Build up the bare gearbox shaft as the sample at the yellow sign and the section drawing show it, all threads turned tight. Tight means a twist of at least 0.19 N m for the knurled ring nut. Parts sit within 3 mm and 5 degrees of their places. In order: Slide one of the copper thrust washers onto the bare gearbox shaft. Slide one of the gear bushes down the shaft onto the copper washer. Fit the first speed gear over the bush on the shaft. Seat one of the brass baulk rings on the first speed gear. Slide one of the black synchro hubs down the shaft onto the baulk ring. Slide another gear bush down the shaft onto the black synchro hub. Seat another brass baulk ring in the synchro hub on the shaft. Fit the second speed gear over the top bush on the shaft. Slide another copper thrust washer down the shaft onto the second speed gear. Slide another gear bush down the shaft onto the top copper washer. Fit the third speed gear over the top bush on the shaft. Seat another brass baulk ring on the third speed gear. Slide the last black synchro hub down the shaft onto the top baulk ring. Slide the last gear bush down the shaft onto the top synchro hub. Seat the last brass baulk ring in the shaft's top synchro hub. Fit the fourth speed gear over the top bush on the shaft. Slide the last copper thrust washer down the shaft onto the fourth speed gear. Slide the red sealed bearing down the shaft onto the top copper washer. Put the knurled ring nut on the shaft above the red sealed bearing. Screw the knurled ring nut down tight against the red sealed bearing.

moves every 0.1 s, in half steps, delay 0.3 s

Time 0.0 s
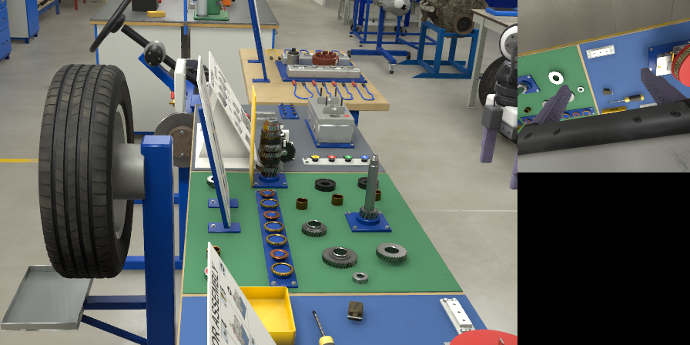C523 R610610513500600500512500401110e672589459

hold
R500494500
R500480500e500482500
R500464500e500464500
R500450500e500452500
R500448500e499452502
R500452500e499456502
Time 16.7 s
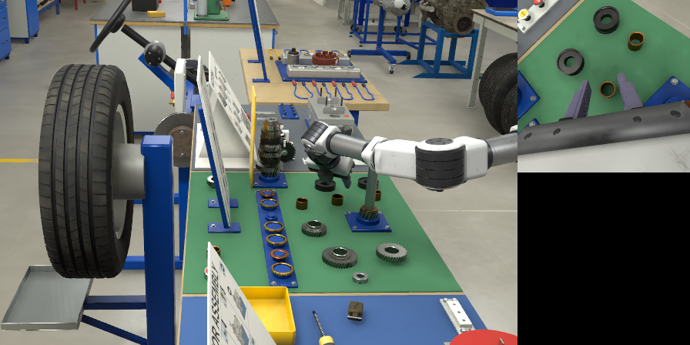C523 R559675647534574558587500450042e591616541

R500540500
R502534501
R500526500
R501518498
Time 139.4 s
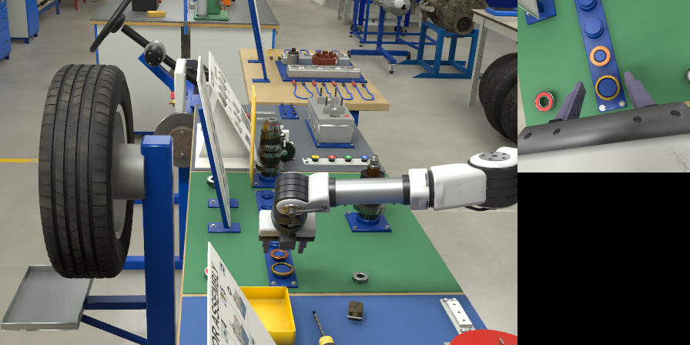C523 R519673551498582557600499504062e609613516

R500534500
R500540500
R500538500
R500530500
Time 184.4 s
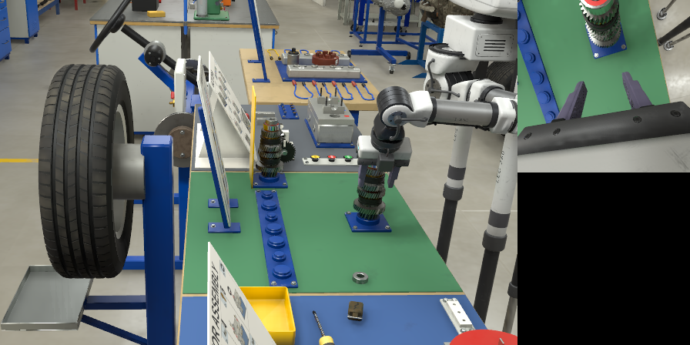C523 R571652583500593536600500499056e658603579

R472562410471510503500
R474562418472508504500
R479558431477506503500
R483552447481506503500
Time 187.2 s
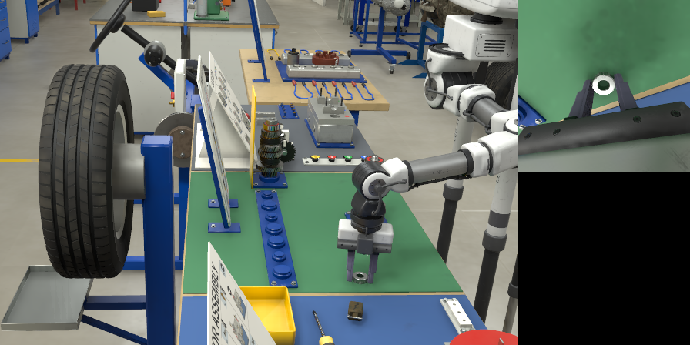C523 R562689549500600500599500487033e646615576

R502454505500498500500
R506426522500494500500
R508414542500490500500
R515412563500486500500
R520418578500484500500
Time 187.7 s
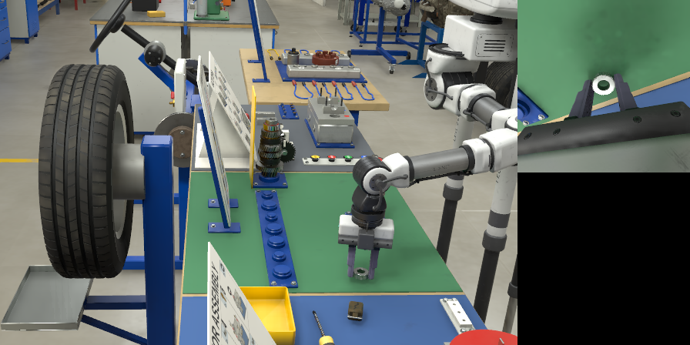C523 R562685549500600500599500488033e647613576

R522426587501482498500
R523430590503480499500
R523436594503480499500
R523438596502480501500
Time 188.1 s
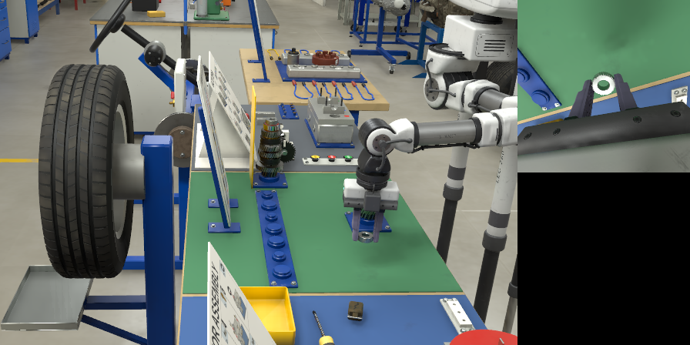C523 R565665563500600499600500498033e655600578

R524442599501480498500
R524444599501480498500
R524446599503480499500
R524450599502480501500
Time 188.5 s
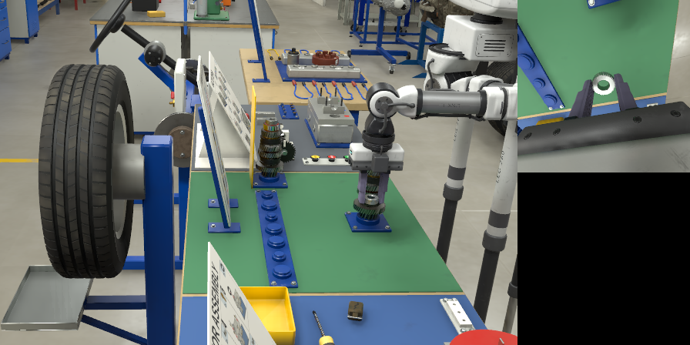C523 R570652582500600499599500512033e660592582

R522460592502482501500
R519472579503486499500
R513488557503488499500
R509502536502492501500
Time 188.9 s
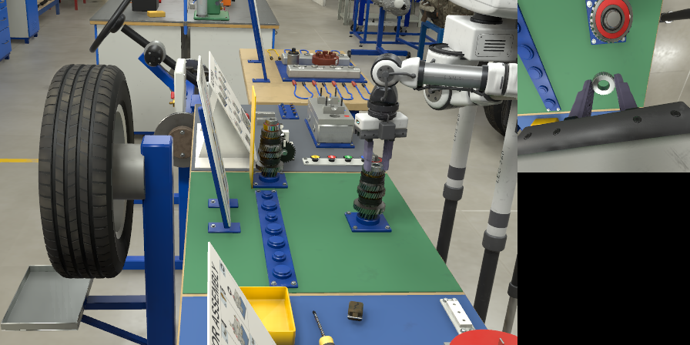C523 R574642600500600499597500525033e663585584

R504506517
R500504504500498500500
hold
R500500500
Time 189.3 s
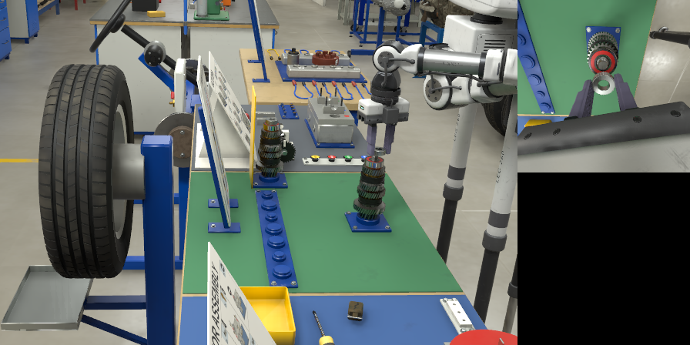C523 R577639613500600500594500533033e663581586

R499498502
R498500510
R495502517
R493508521
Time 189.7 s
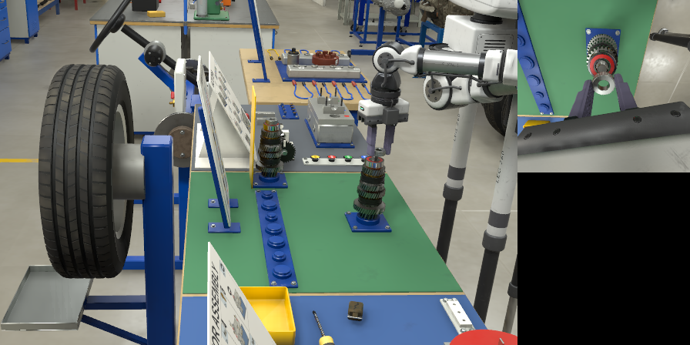C523 R577640613500600500594500534033e663581586

R495514517
R498516510
R500514504
hold
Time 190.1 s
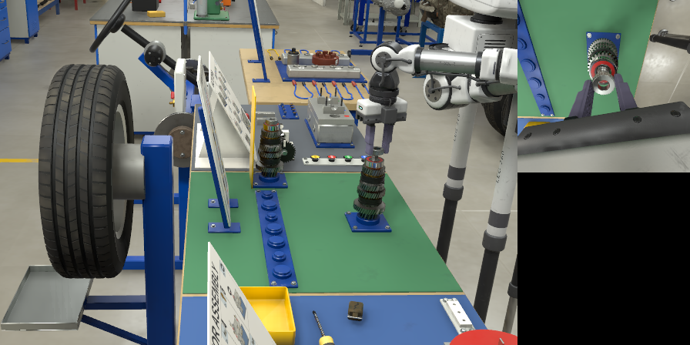C523 R576640616500600500594500534033e661580585

R499504502
hold
hold
R499504502502542501500
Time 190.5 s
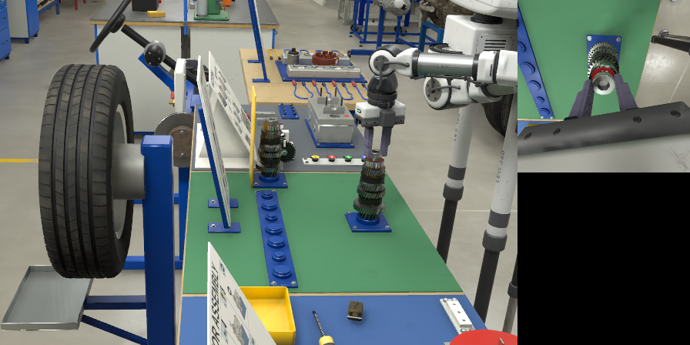C523 R576642617500600500594500534033e660581585

R499504502502586501500
R499504502500608500500
R499504502500608500500
R499504502500608500500e489546485
R500504500500610500500
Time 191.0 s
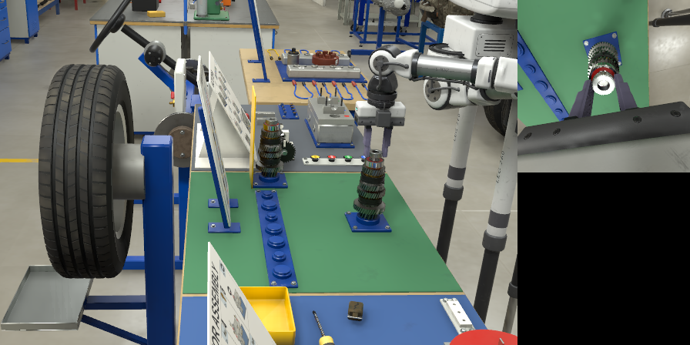C523 R576642617500600500600500497033e659585583

R502504501500610500500
R502504501500608500500e496526494
R502504501500608500500e503506499
R502504501500606500500
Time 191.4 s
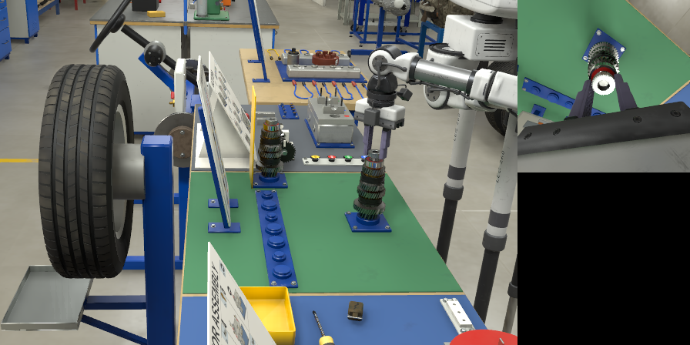C523 R576643617500600500570500428033e657595580

R502504501500590500500
R503504499500566500500
R503504499500538500500
hold
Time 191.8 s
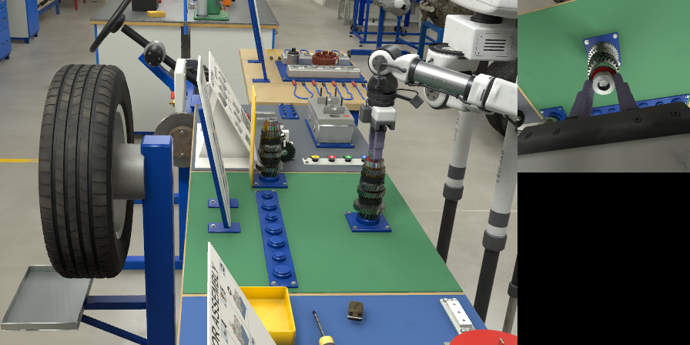C523 R575643617500600500503500400033e655599578

hold
hold
R500500500
hold
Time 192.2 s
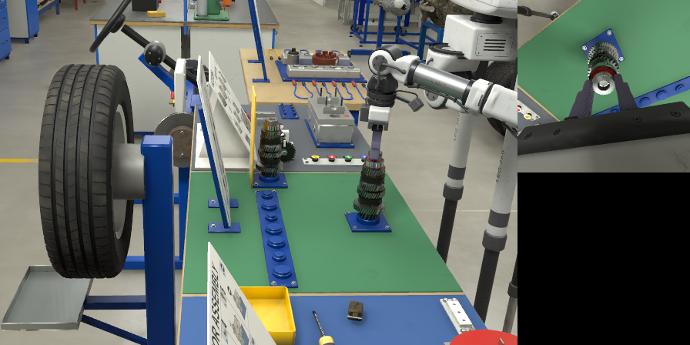C523 R575643617500600500480500402033e654604578

hold
hold
R500500500500500500510
R500500500500500500508
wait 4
R501500498500484500500
R501502498501444498500
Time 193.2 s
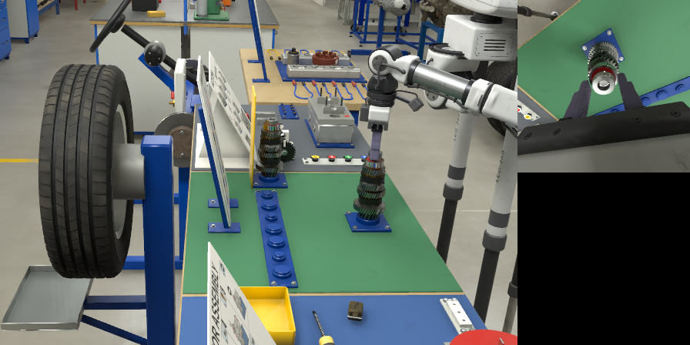C523 R575643617500600500480500402041e654603578

R503502499501410498500
R502500501500394500500
R500498500500392500500e516448513
R500498500500390500500
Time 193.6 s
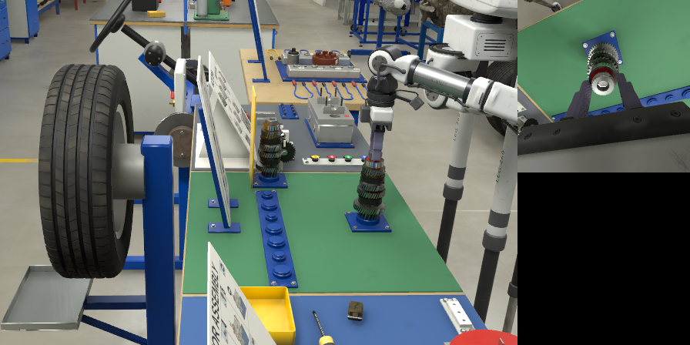C523 R576643617500600500505500400041e655602578

R500498500500390500500
R500498500500392500500
R500498500500392500500
R500498500500392500500
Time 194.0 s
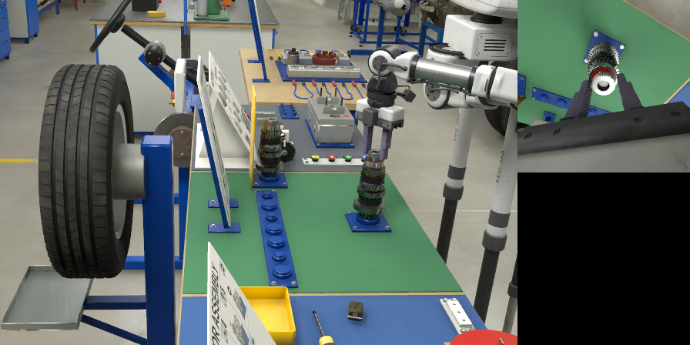C523 R576643617500600500574499432041e657592580

R500498500500390500500e506474511
R500498500500390500500e506484507
R500500500502392501500e504504500
R500500500500392500500e503494503
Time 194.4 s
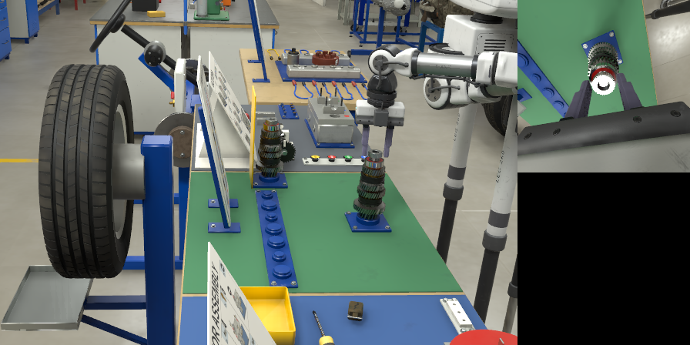C523 R576642617501600500600499503041e659582584

R500500500500392500500e501504498
R500500500500392500500e502500501
R500500500500392500500e499508497
R500500500500390500500e501498503
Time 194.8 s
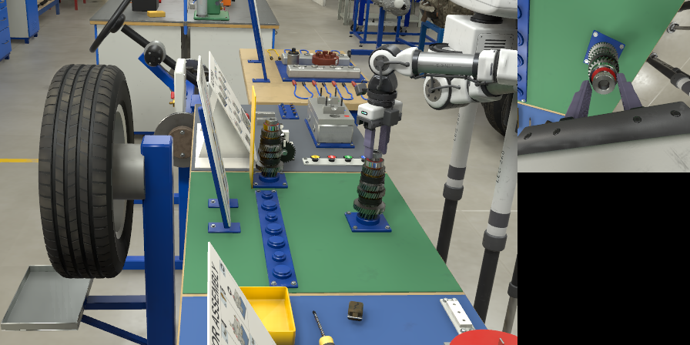C523 R576642617500600500569500572041e660580585

R500500500500390500500e500502500
R500500500500392500500e501494503
R500500500500392500500e497500501
R500500500500392500500e498506499
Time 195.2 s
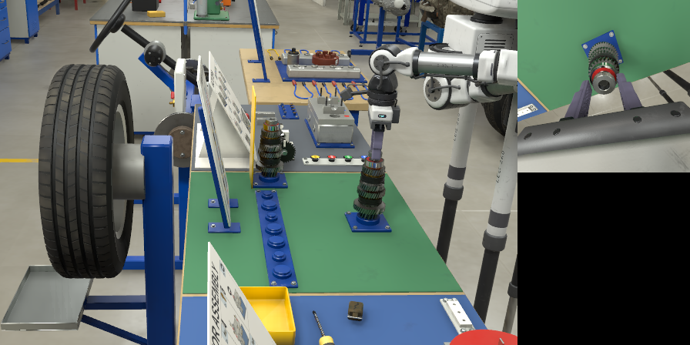C523 R576642617500600500499500600041e660580585

R500500500500392500500e501506498
R500500500500392500500e497500501
R500500500500398500500e500500500
R500500500500418500500
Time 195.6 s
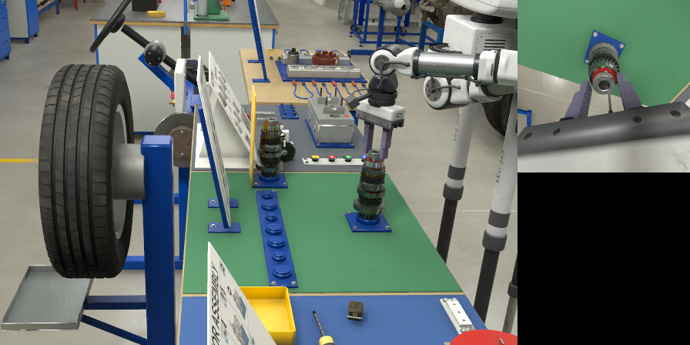C523 R576642617500600500430499571041e660580585

R500500500501444498500
R500500500501472498500
R500500500
hold
